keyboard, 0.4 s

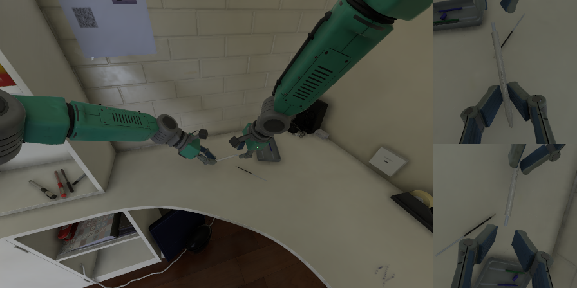R 92 390 440, -25 89 38, -21 -43 88, 23. L -14 436 442, 72 69 7, 9 0 -100, 9. Base. Camera 499, 0 63 78, 100 0 0

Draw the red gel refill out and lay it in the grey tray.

R> a7 f18 w6 L> x9
